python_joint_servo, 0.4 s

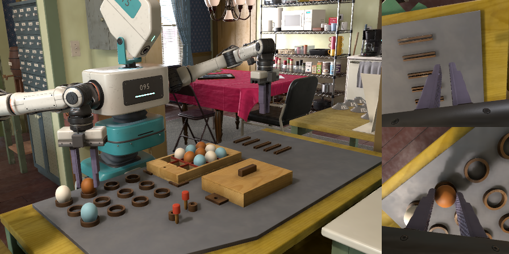R joints 130 83 -119 113 -82 97 -101, 366 -418 52, 0 0 -100, 76 65 0, 39. L joints 121 58 -105 89 106 -101 26, 471 360 138, 0 0 -100, 9 100 0, 16. Torso joints 283. Base. Camera 1308 -964 494, -66 70 -26, 73 68 -3
right.servo_j([2.265, 1.453, -2.085, 1.977, -1.430, 1.701, -1.760])
right.gripper.move(0.039)
left.servo_j([2.113, 1.005, -1.839, 1.552, 1.849, -1.769, 0.446])
left.gripper.move(0.016)
torso.move(0.283)
base.move(0.000, 0.000, 0.000)

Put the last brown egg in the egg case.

right.servo_j([2.412, 1.395, -2.119, 1.930, -1.343, 1.786, -1.752])
right.gripper.move(0.037)
left.servo_j([2.115, 1.005, -1.839, 1.550, 1.850, -1.772, 0.445])
torso.move(0.282)
